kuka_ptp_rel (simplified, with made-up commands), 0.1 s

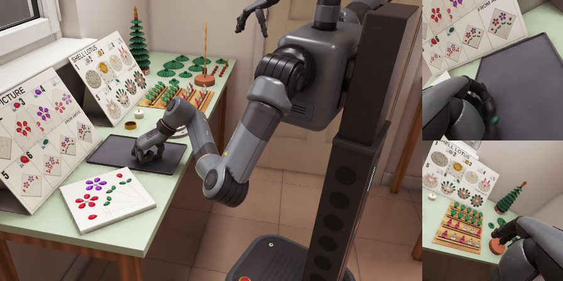R joints 69 131 -55 129 -71 56 -155, 418 -299 1096, 0 1 -100, 100 0 0, 96, tips 17 -13 122, 29 106 123, 6 107 125, -18 107 121. L joints 2 39 -34 120 -4 -93 92, 482 257 762, 5 -6 -100, -65 -76 1, 6, tips 17 -31 107, 25 -62 108, 6 -44 75, -13 -40 66. Torso joints 600. Camera -251 1021 1455, 46 -73 -50, -83 -55 3

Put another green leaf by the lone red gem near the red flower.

L: GRIP(0.0)
L: SET_thumb({thumb_x 0.4, thumb_y -2.7, thumb_z 0.3})
L: SET_index({index_x 0.0, index_y 2.1, index_z 0.5})
